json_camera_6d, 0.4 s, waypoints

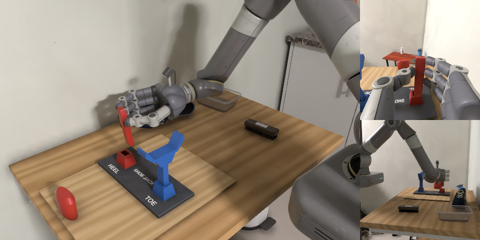R -141 -8 879, -84 38 -39, -53 -44 72, 18, tips 0 -22 176, 30 20 178, 0 19 178, -30 19 178. Base. Camera 588, -1 -87 -49
{"arm": {"position": [-0.141, -0.008, 0.879], "rotation": [-0.107, -0.815, -0.569, -0.534, -0.436, 0.725], "gripper": 0.018, "thumb": [0.000, -0.022, 0.176], "index": [0.030, 0.020, 0.178], "middle": [0.000, 0.019, 0.178], "ring": [-0.030, 0.019, 0.178]}, "base": [0.000, 0.000, 0.000]}

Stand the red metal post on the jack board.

{"arm": {"position": [-0.145, 0.004, 0.881], "rotation": [0.005, -0.860, -0.511, -0.637, -0.397, 0.661], "gripper": 0.003, "thumb": [0.000, 0.002, 0.166], "index": [0.030, 0.007, 0.173], "middle": [0.000, 0.005, 0.173], "ring": [-0.030, 0.006, 0.173]}, "base": [0.000, 0.000, 0.000]}
